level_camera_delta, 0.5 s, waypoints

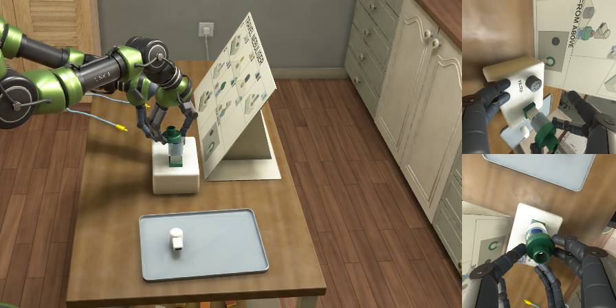R -92 827 1193, -2 100 -3, -86 -3 -52, 38, tips 0 -27 145, 12 28 146, -12 28 146. L -103 858 1281, 66 73 -19, 74 -67 0, 90, tips 0 54 146, 12 -53 147, -12 -53 146. Base. Camera 980, 4 59 80, 100 -6 0

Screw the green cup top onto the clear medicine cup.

R500500500500500501486t500507499i500493499m500492499 L495509500500500500516t500500499i500469491m500500500
